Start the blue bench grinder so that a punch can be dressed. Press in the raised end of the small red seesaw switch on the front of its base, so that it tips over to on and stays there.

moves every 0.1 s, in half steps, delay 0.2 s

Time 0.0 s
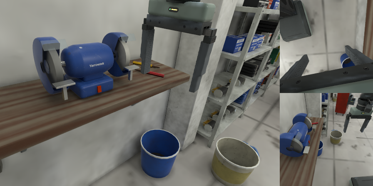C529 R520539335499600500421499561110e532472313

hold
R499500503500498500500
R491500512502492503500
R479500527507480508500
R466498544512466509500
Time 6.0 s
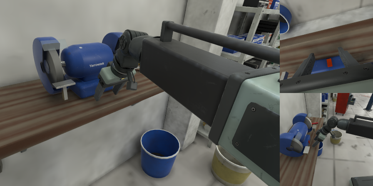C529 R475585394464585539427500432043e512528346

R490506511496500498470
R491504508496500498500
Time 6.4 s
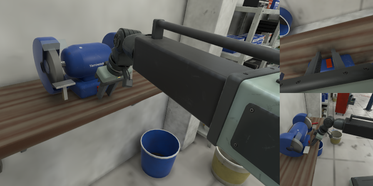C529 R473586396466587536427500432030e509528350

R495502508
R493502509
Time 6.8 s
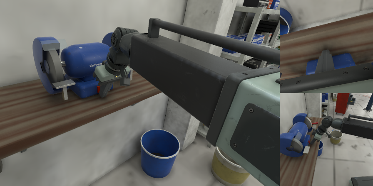C529 R472586397466587536427500432000e507528352

R490498511
hold
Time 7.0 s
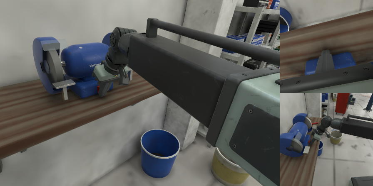C529 R471586398467587535427500432000e506528353

hold
hold
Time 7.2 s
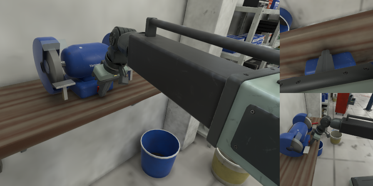C529 R471586398467588535427500432000e506528353

hold
R500498500
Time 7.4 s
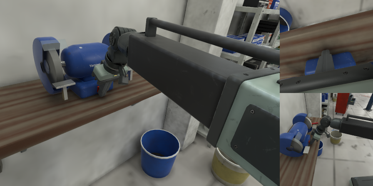C529 R471586398467588535427500432000e506528353

R512496488504500502540
R528490469506500506540
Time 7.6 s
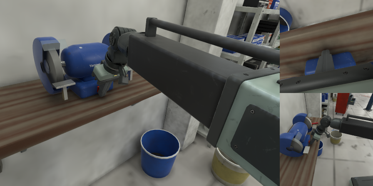C529 R471586398466587536427500432000e506528353

R544482453509500507540
R552482446510500508540
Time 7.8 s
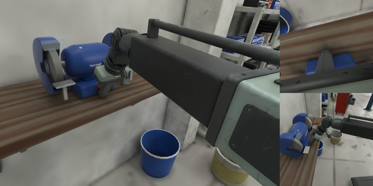C529 R474585395465586537427500432000e510528349

R552482443511500510540
R545486450508500509540
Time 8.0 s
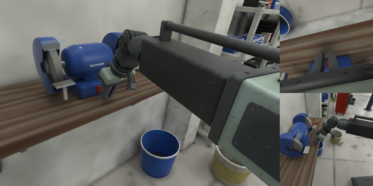C529 R479583389463584540427500432040e517527341

R534490463506500506540
R518494483504500502530
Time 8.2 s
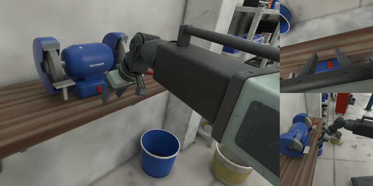C529 R484582384460581543427500432080e523528333

hold
hold
